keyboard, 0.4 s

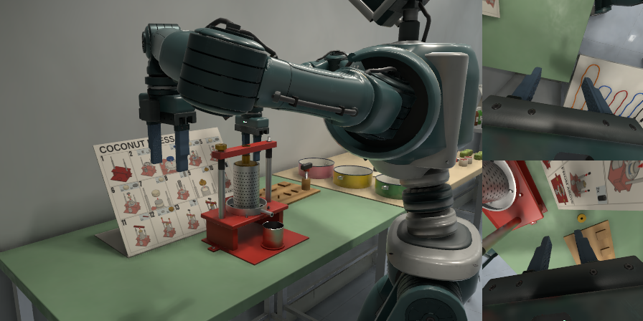R 30 294 1271, -1 100 0, -59 -1 80, 40. L -133 183 755, 0 100 0, 70 0 -71, 70. Base. Camera 485, 0 24 97, 100 0 0

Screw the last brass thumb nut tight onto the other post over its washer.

R> d6 f69 w47 q31 z2
